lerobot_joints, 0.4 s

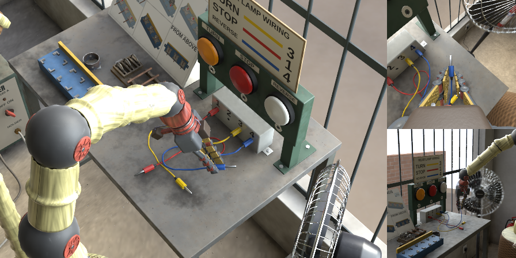R joints -29 -2 14 120 -33 41 87, 486 141 955, 34 -22 -91, -56 -83 0, 15. Torso joints 91. Camera -30 -650 2345, 30 52 -80, 86 -51 0
{"j1.pos": -29.1, "j2.pos": -1.8, "j3.pos": 13.5, "j4.pos": 120.4, "j5.pos": -32.9, "j6.pos": 41.3, "j7.pos": 87.1, "grip.pos": 11, "t1.pos": 90.6}

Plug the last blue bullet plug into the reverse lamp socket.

{"j1.pos": -27.9, "j2.pos": 7.6, "j3.pos": 9.0, "j4.pos": 109.4, "j5.pos": -32.7, "j6.pos": 53.9, "j7.pos": 55.0, "grip.pos": 0, "t1.pos": 90.5}
